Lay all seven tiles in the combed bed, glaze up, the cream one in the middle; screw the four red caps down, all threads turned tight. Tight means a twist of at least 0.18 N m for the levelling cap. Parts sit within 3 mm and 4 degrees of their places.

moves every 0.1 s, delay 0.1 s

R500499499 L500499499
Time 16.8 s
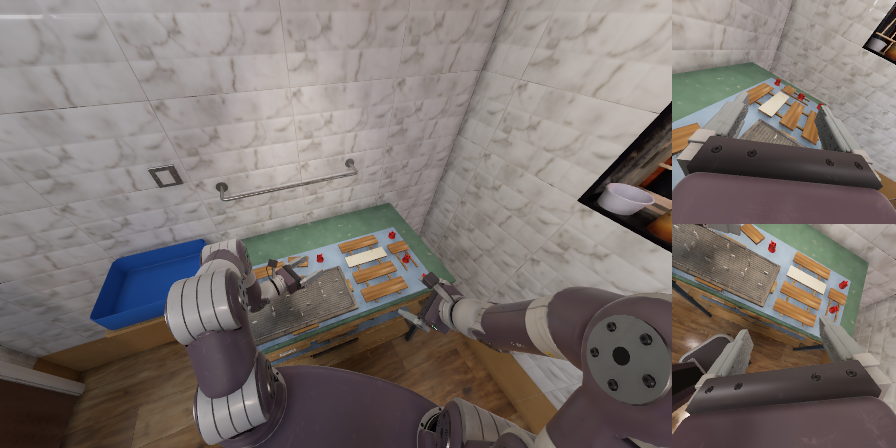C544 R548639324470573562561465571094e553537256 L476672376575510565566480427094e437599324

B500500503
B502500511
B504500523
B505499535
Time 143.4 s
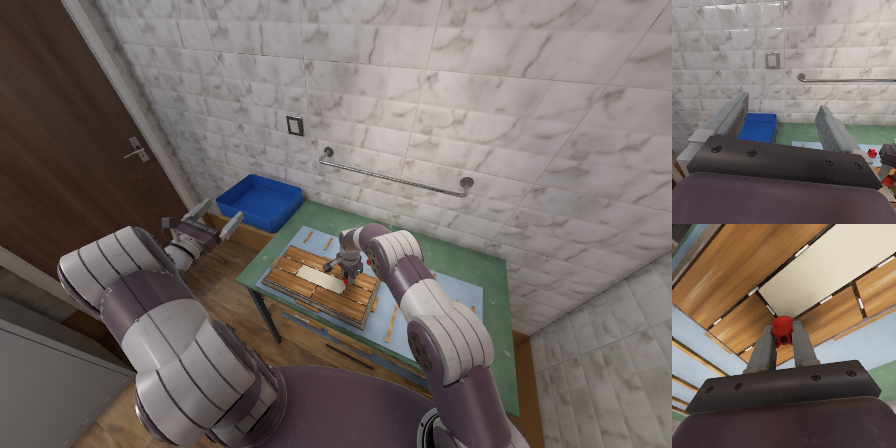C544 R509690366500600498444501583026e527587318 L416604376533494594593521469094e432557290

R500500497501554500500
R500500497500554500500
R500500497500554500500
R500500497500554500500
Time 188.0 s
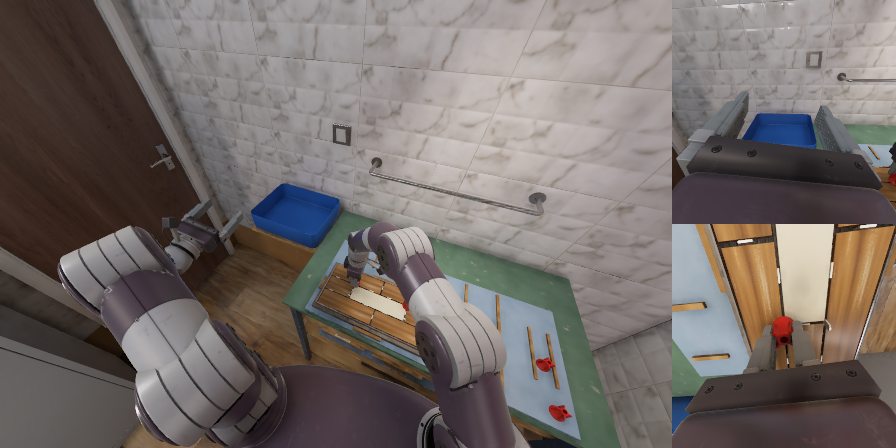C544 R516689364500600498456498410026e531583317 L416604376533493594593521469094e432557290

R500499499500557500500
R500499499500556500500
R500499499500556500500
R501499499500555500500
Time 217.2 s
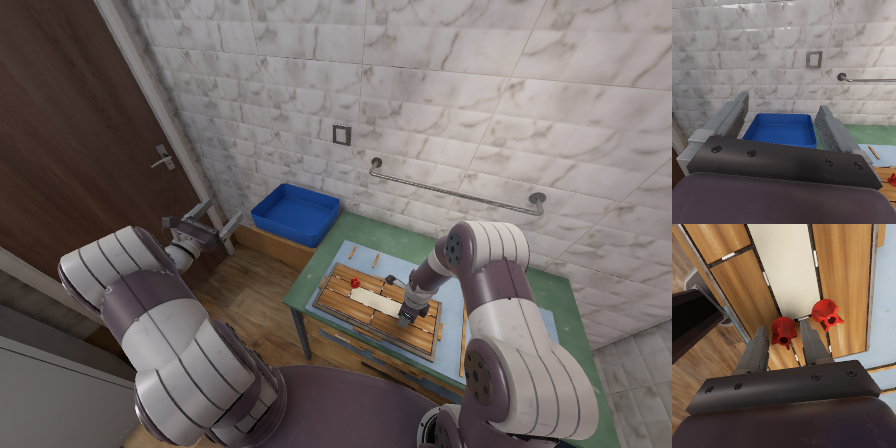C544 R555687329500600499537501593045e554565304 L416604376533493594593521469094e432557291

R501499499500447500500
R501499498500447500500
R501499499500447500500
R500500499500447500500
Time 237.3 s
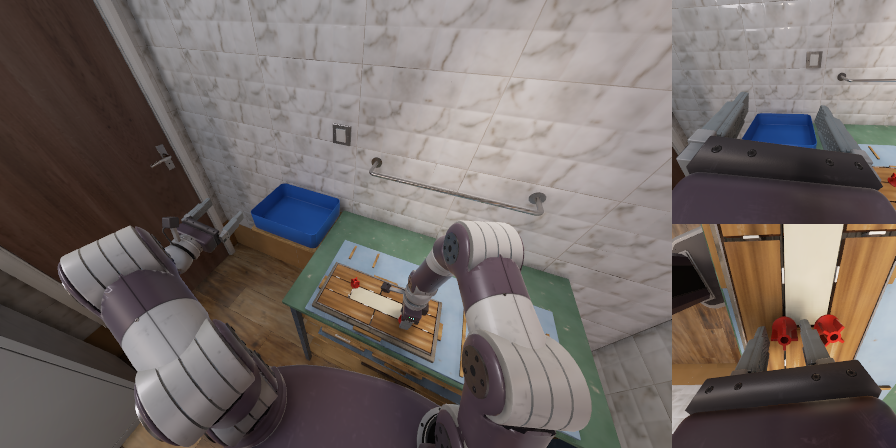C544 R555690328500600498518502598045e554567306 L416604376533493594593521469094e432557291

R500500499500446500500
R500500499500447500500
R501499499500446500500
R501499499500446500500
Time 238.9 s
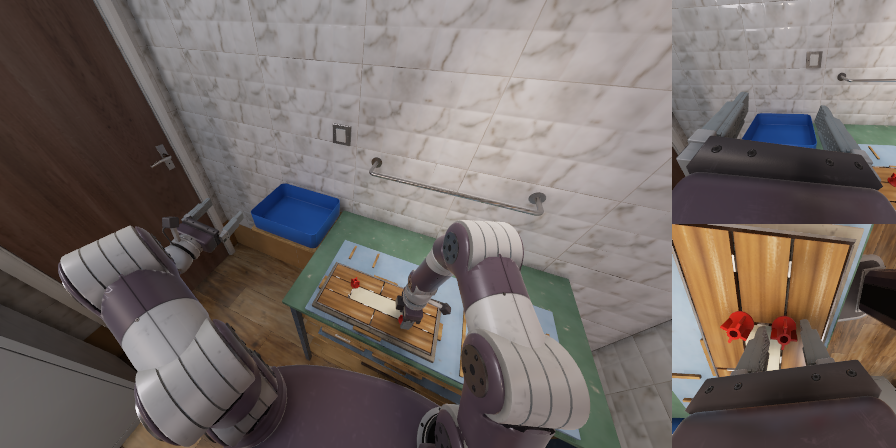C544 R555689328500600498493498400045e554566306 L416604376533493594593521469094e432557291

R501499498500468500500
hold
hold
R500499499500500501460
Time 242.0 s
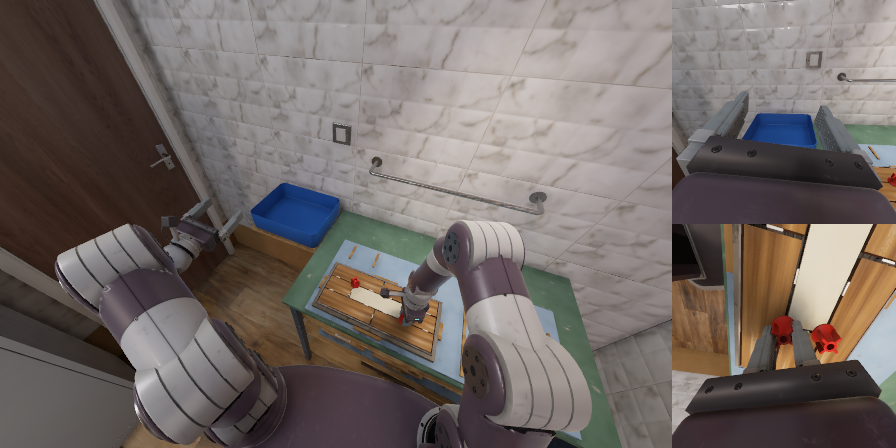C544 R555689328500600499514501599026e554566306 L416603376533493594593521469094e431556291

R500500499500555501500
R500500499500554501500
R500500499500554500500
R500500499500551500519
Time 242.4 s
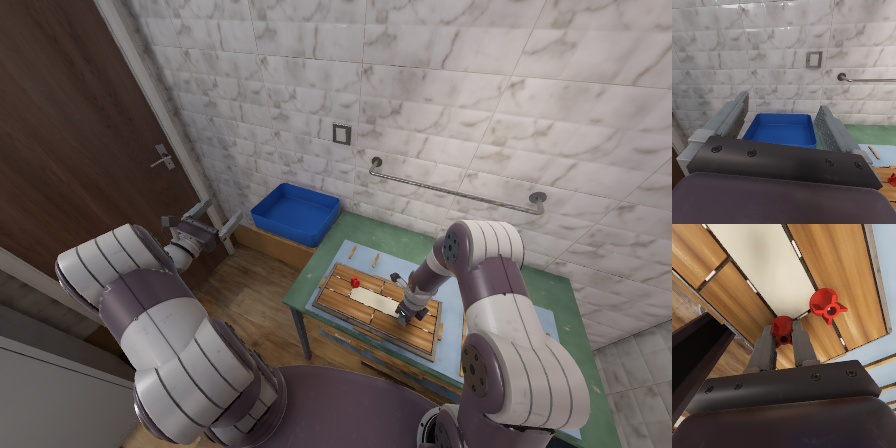C544 R555689328500600498582501557026e555566306 L416603376533493594593521469094e432557291

R500500499500532500500
hold
hold
hold
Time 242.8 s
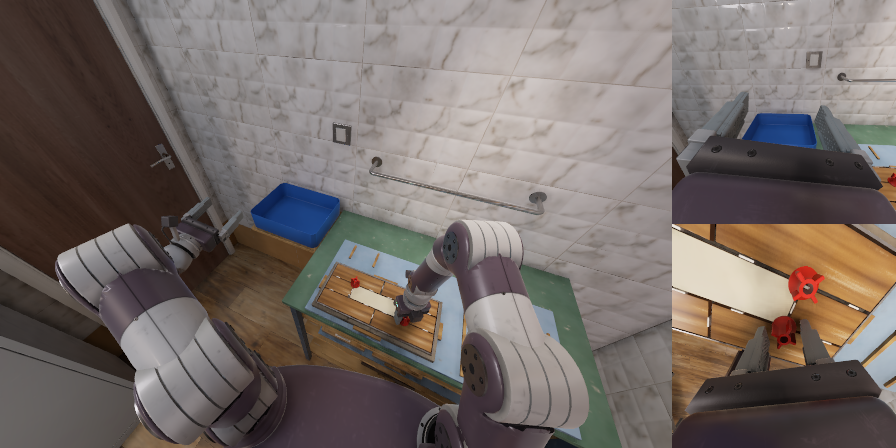C544 R555690328500600498599500512045e554567306 L416603376533493594593521469094e431556291

hold
R500499499501478500500
R500499499501455500500
R501499499500447500500
R501499499500447500500
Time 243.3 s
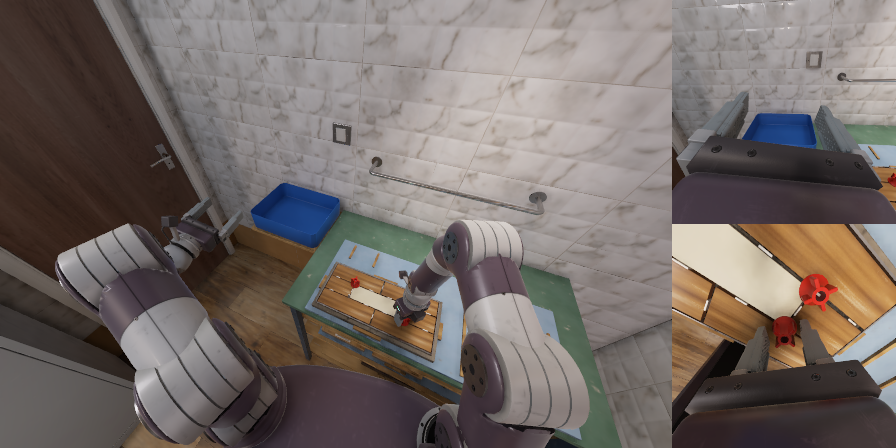C544 R555690328500600499590501544045e554566306 L416603376533493594593521469094e431557291

R501500499500447500500
R500500499500446500500
R500499499500447500500
R500499499500447500500
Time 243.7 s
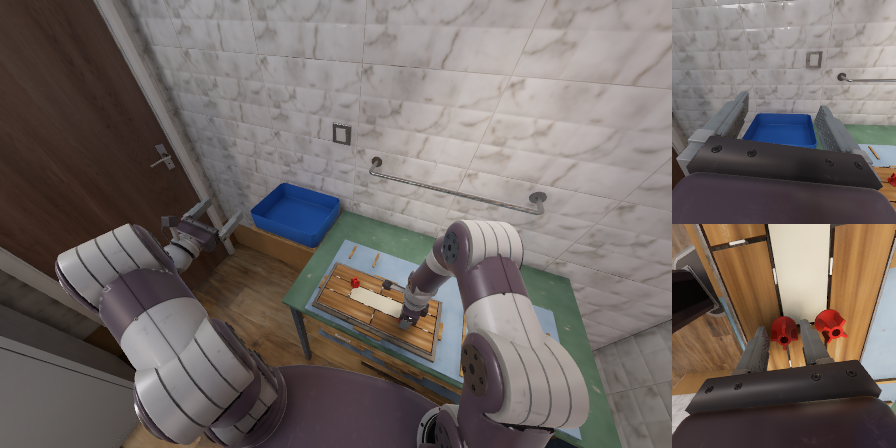C544 R555690328500600499530501595045e554567306 L416603376533493594593521469094e431557291

R501499499500447500500
R501499499500446500500
R501499499500446500500
R500500499500447500500
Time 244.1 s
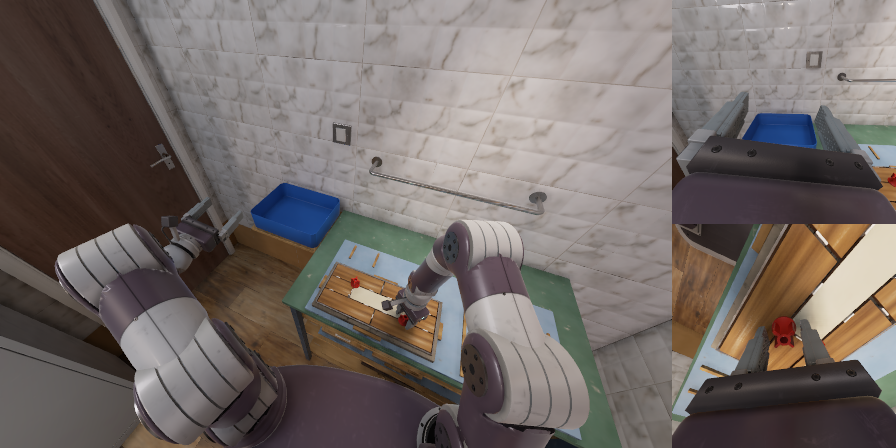C544 R555690328500600499452501588045e554566306 L416603376533493594593521469094e431557291

R500500499500447500500
R501499499500446500500
R501499499500447500500
R500499499500451500500
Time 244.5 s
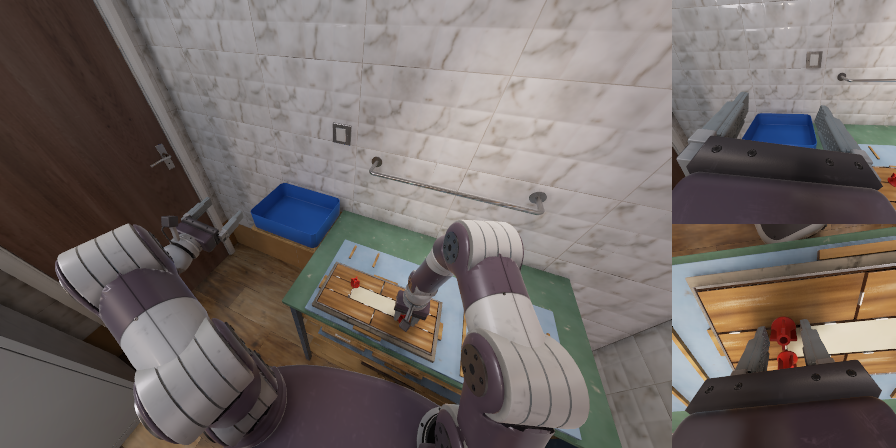C544 R555690329499600499403500526045e554566306 L416603376533493594593521469094e431557291

R500499499500469500500
hold
R501500499
R501500499500500500460
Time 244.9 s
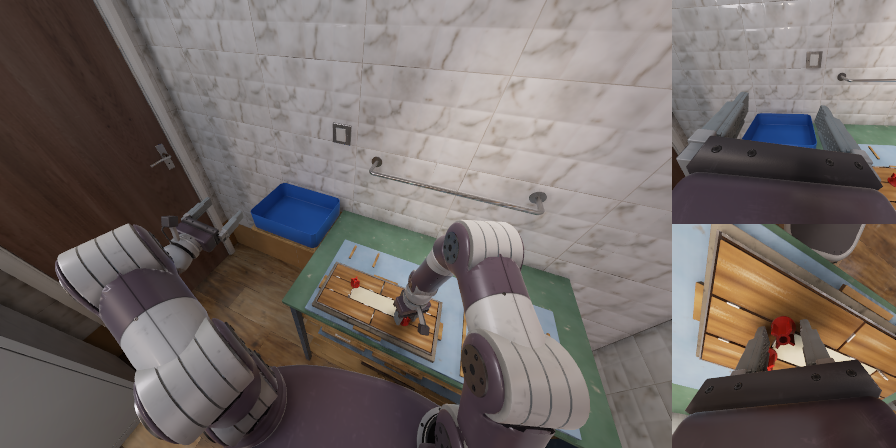C544 R555690329499600499402499479045e554567306 L416603376533493594593521469094e431557291

R501499499500500500460
R501499499500500500460
hold
hold
R500499499500500500469
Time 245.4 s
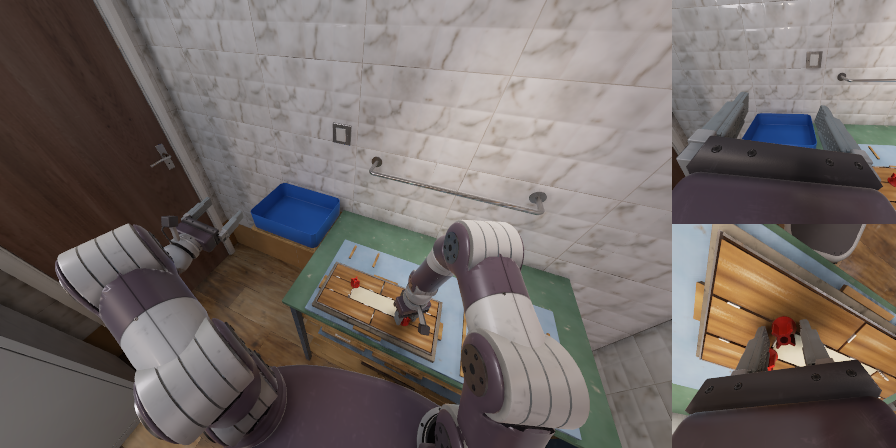C544 R555690329499600498402499478026e555567306 L416603376533493594593521469094e431557291

hold
hold
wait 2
R500499498500522500500
R500500498500545500500
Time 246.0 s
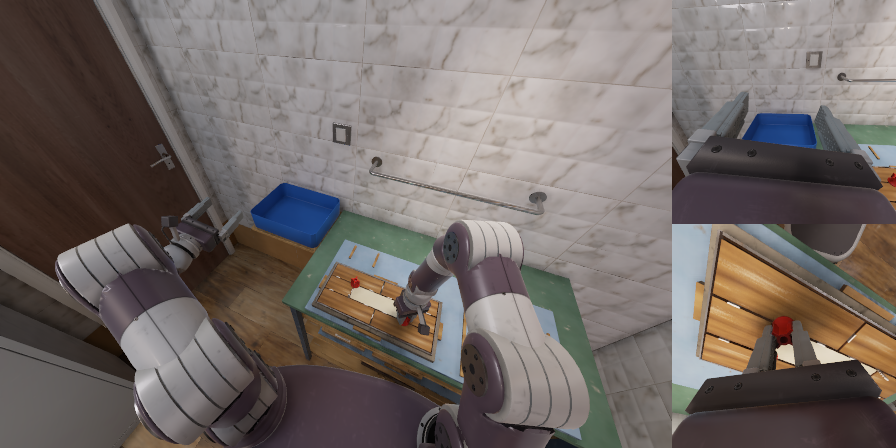C544 R555690329499600498400499491026e554567306 L416603376533494594593521469094e431556291

R500500498500553500500
R500500498500553500500
R500500498500552500500
R500500498500552500500
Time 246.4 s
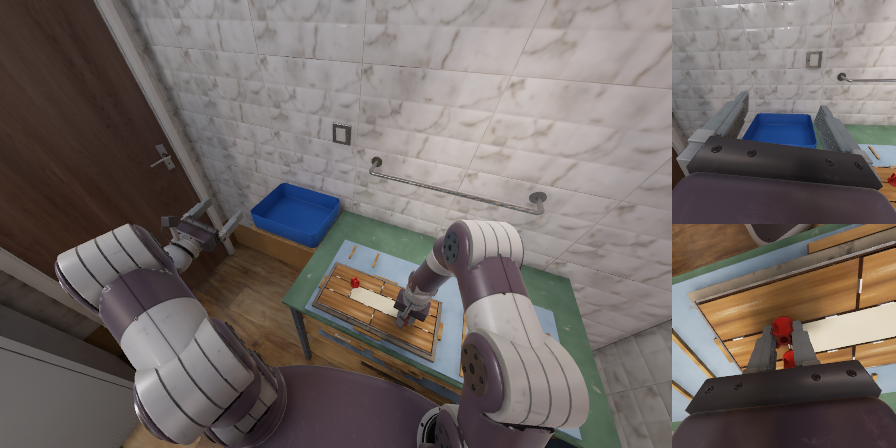C544 R555690328499600499418500557026e554567306 L416603376533493594593521469094e431556290

R500500499500553500500
R500500499500551500500
R500500499500540500500
R500499499500526500500
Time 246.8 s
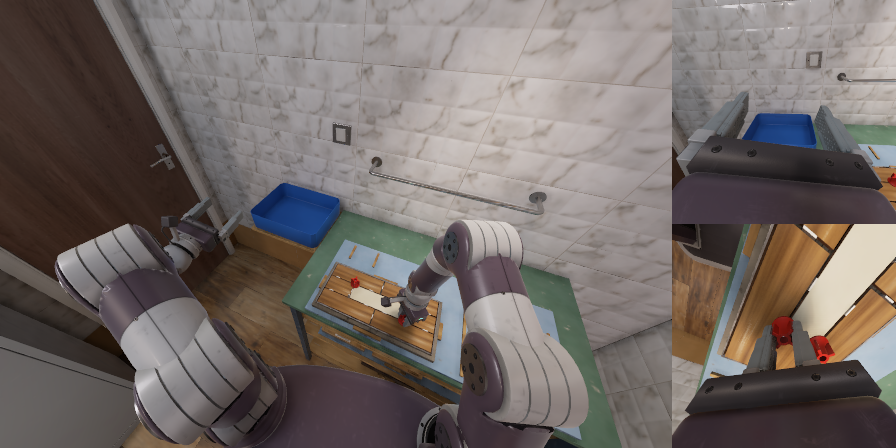C544 R555690329500600499480501598026e554567306 L416603376533493594593521469094e431556291

R500499499500513500500
hold
hold
R500499499500502500520
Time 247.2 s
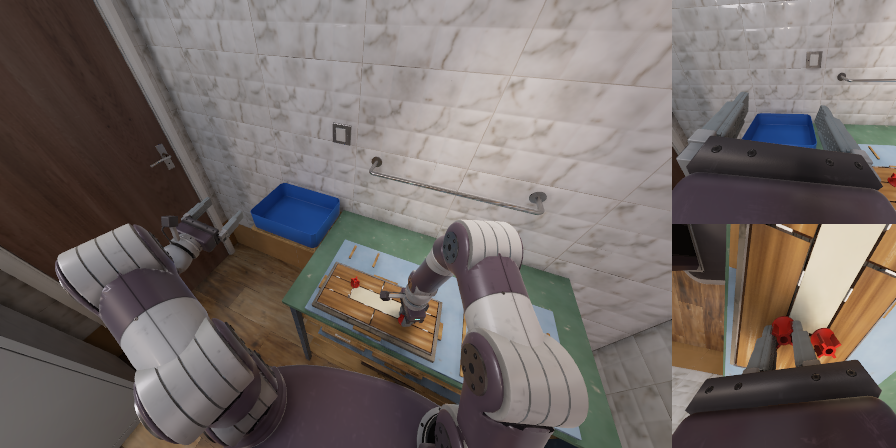C544 R555690329500600499496501600026e554567306 L416603376533493594593521469094e431556291

hold
hold
hold
R501498498
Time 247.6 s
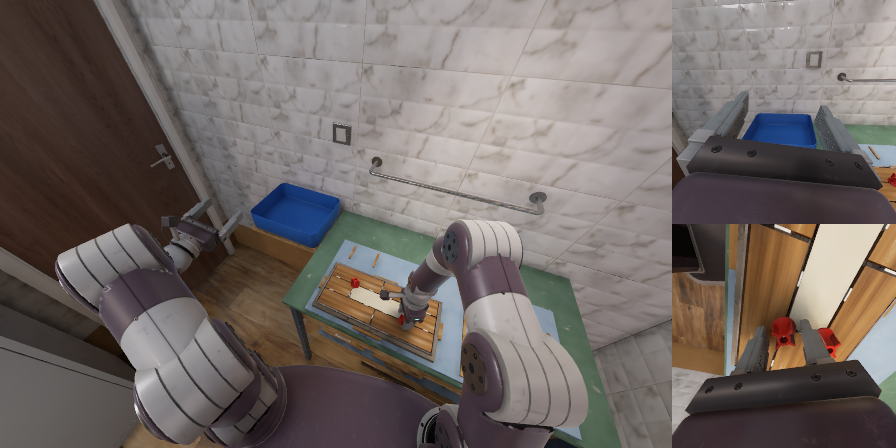C544 R555690329500600499497501600046e554567306 L416603376533493594593521469094e432556291

R501487498
R503476498500498500506
R515478494500491500500
R530485489500484500500
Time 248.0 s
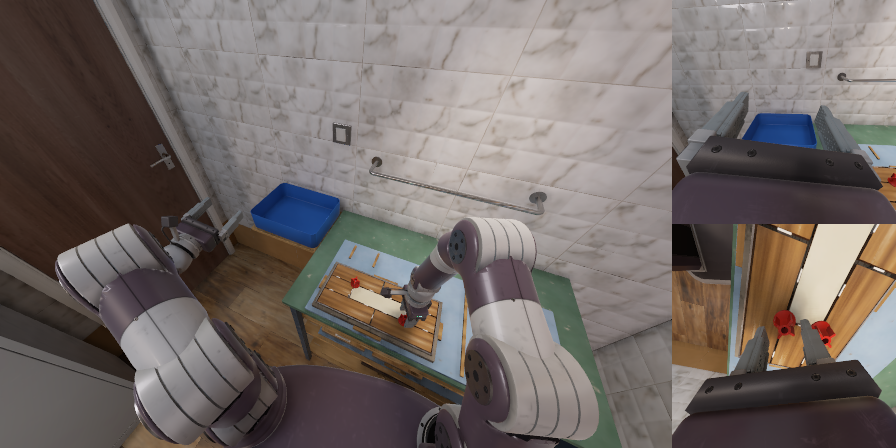C544 R558683327500600499492501600052e556561302 L416603376533493594593521469094e432556291

R539493487500481500500
R542497486500480499500
R542499485499480499500
R541500485499480499500
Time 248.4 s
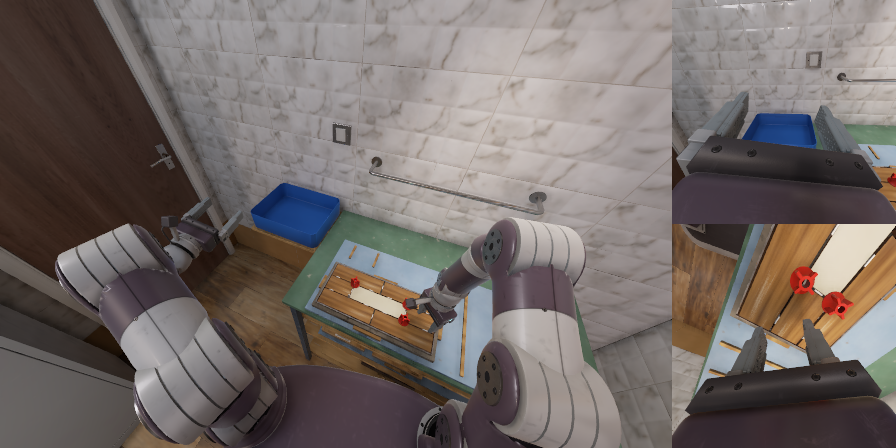C544 R572681323499600499467500594052e564559298 L416603376534493594592521468094e431557291

R541500485500480499500
R542500485500481499500
R542500485499481499500
R542500485499480499500
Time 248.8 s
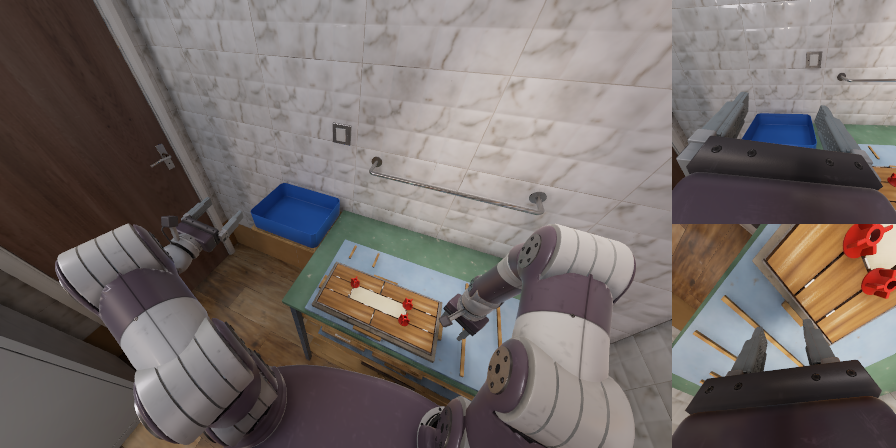C544 R589681317499600499441500581052e575559294 L416603376534493594592521468094e431557291

R542500485500480499500
R542500485500480499500
R541500485499480498500
R541500485499480498500
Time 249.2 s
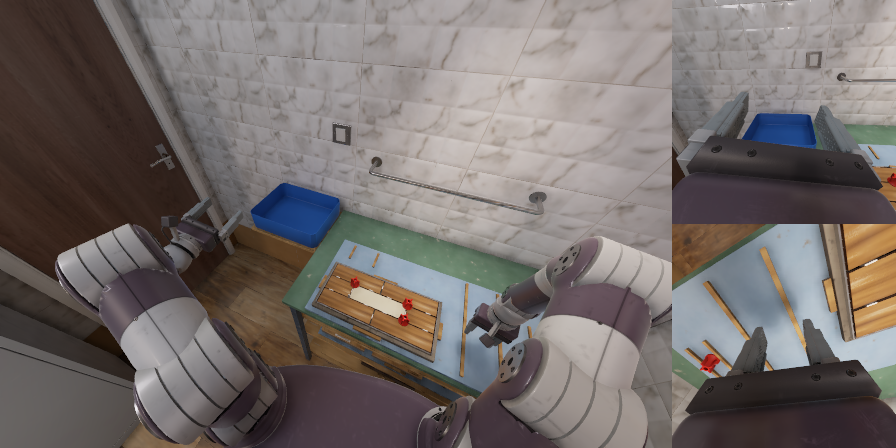C544 R609681311499600499418500557052e588561288 L416603376534493594592521468094e431557291

R541499486500481499500
R541500485499481499500
R542500485499480499500
R541500485500480499500
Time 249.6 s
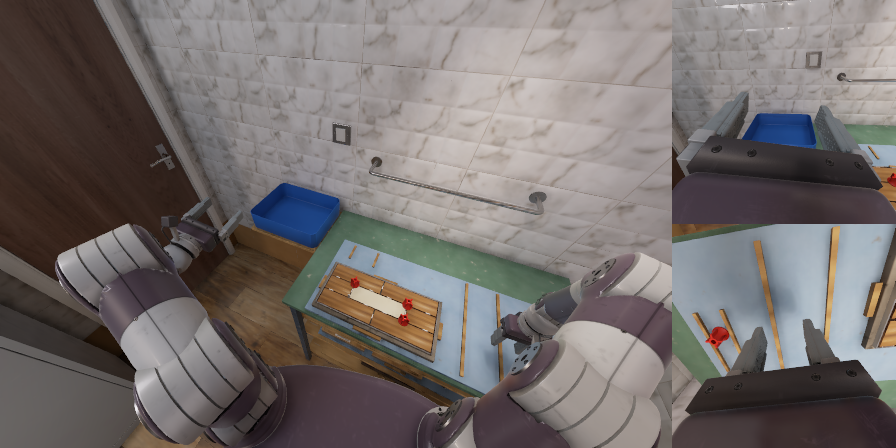C544 R624681306499600499406500534052e595564285 L416603376534493594592521468094e431557291

R541500485500481499500
R541500485499481499500
R541500486499480499500
R540500486500480499500
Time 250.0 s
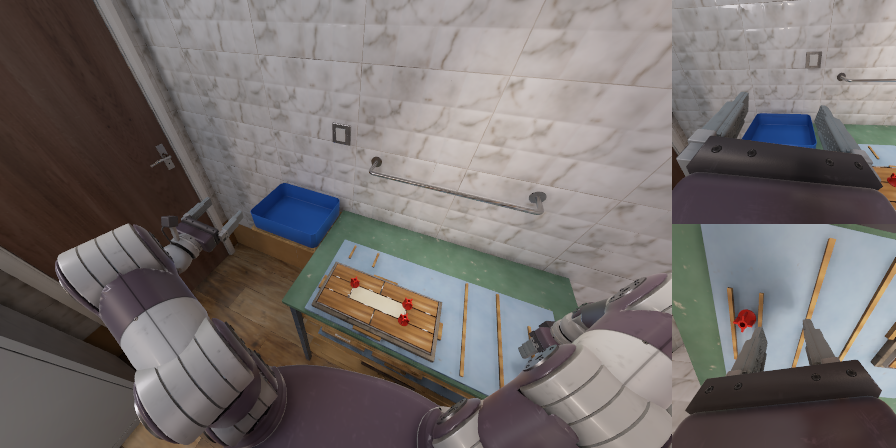C544 R642681301499600500400499506052e604568280 L416603376534493594592521469094e431557291

R537501486500480499500
R533503488499481499500
R523506491499484499500
R514508495500487499500
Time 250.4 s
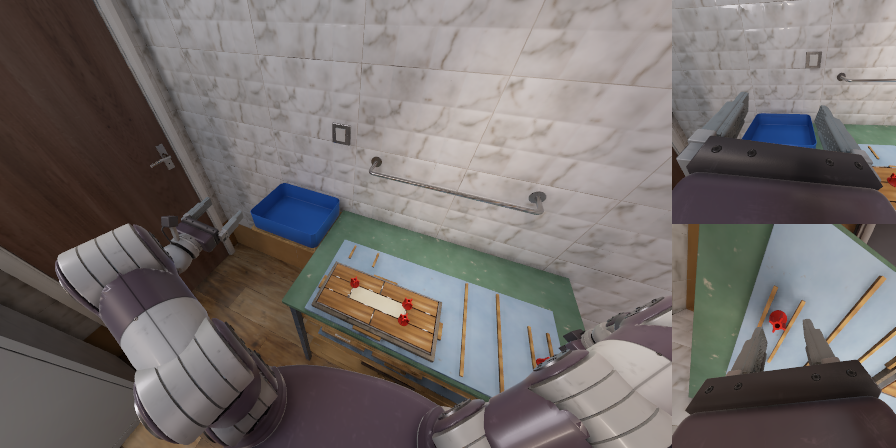C544 R657682296499600500403499477052e611575276 L416603376534493594592521469094e431557291

R506505498500493499500
hold
R499499499
hold
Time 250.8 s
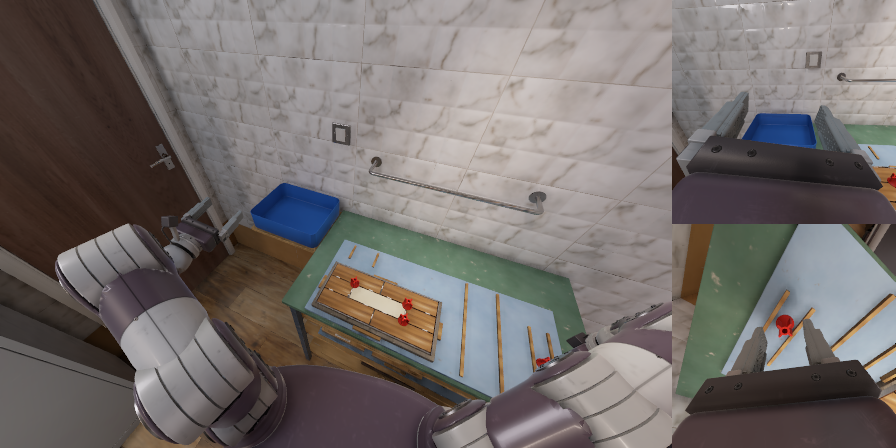C544 R659684295500600500405500468052e614578276 L416603376533493594593521469094e431557291

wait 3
R498499500
hold
R499499499
R500499499
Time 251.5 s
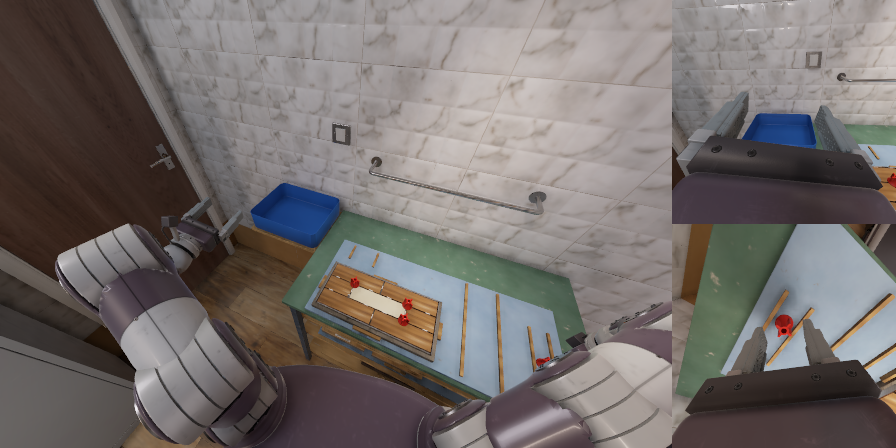C544 R659684295500600500405500468052e614578276 L416603376533493594593521469094e431557291

hold
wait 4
R497512508501504501496
R496525516501509501500
R497529513
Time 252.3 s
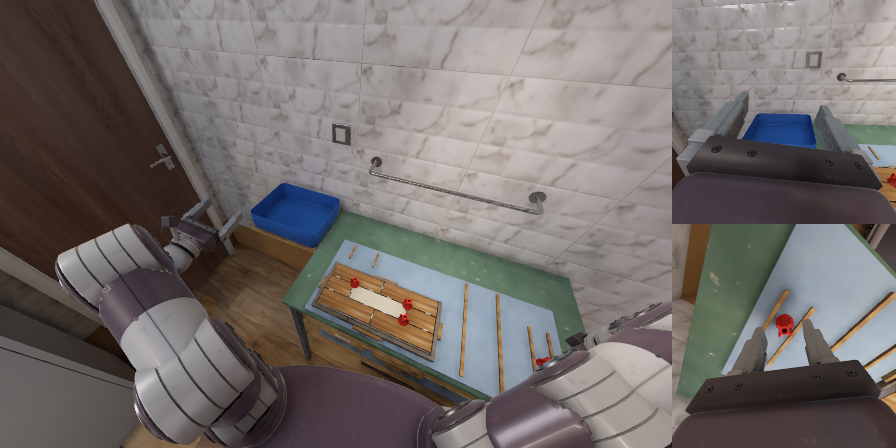C544 R659686297499600500404499471048e614580277 L416603376533493594593521469094e431557291

R499524505
R499516500
R499508499
hold
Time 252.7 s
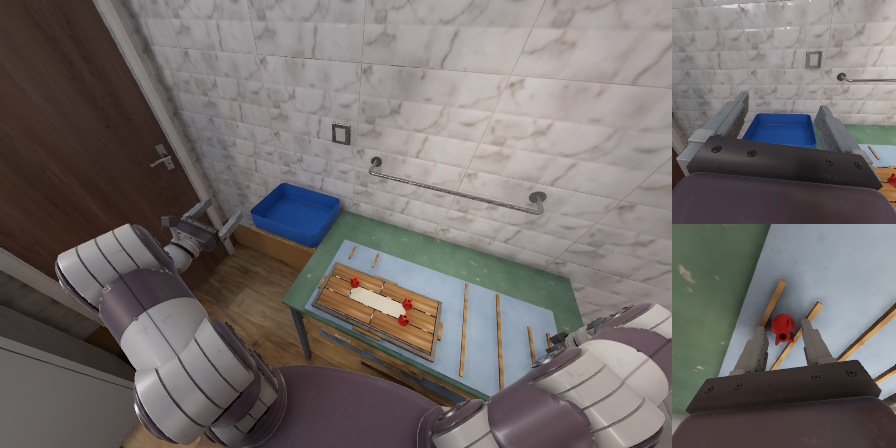C544 R658697300499600500403499476048e616589280 L416603376533494594592521469094e431556291

hold
R500499499500501500460
R500499499500501500460
R499499499500500500469
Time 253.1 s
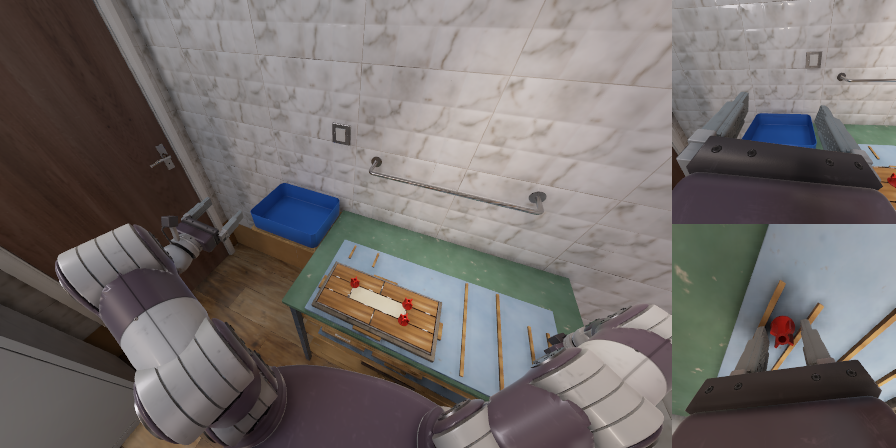C544 R658698300499600500403499476031e617589280 L416603376533493594593521469094e431557291

hold
hold
hold
R500486499500499500500
R498472500500496500500
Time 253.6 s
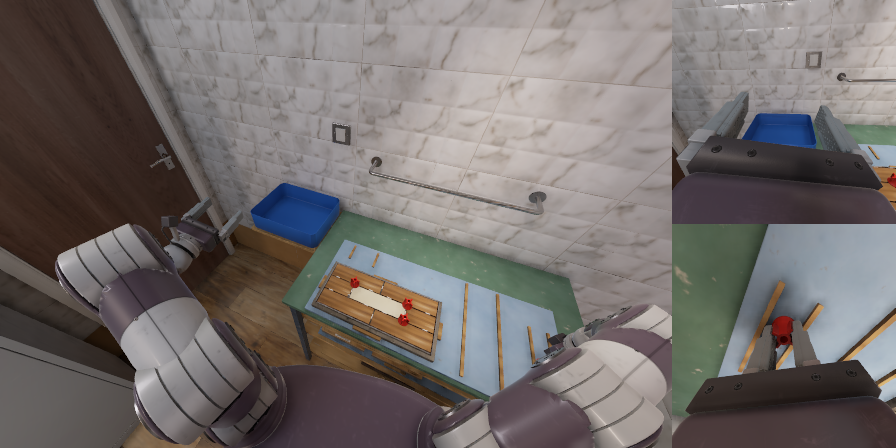C544 R658696300499600500403499476026e616587279 L416603376533494594593521469094e431556291

R490462503500490500500
R479459506500484500500
R466467511500481500500
R455480515500481501500
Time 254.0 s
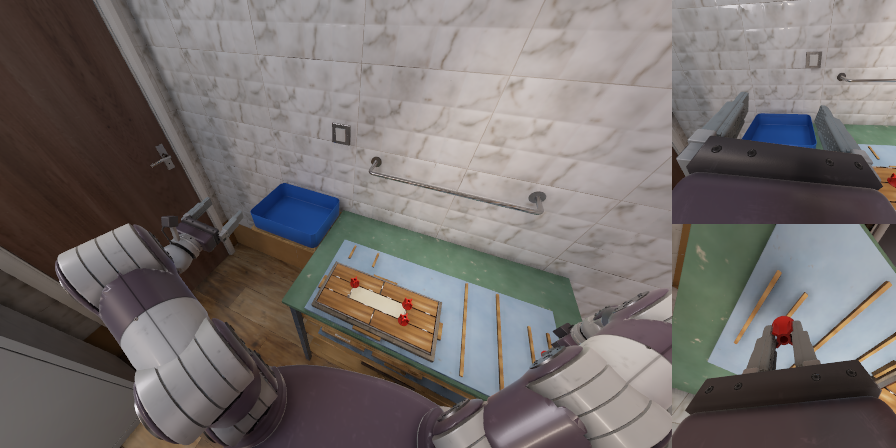C544 R652681302500600501408500460026e611576279 L416603376533493594593521469094e431556291

R450491517500481501500
R448497518500480501500
R448500518500480501500
R448500518500481501500
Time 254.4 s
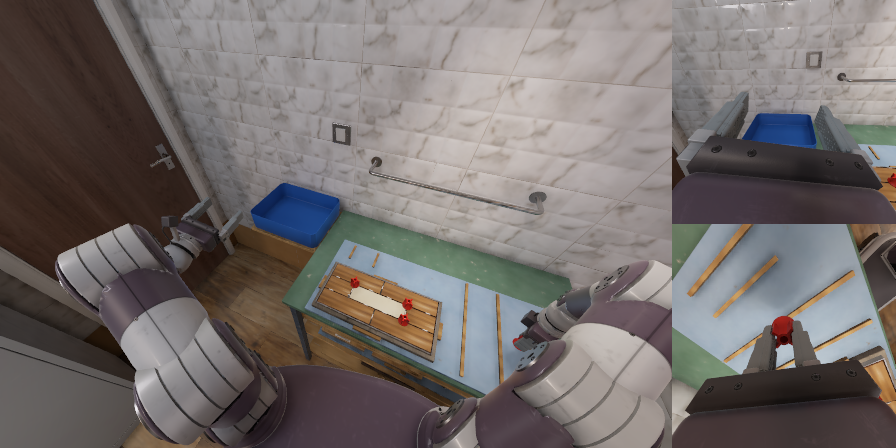C544 R631678309500600500424500435026e599566283 L416603376533493594593521469094e431556291

R448500518500481500500
R447500518500480500500
R447500518500480501500
R448500518501481501500
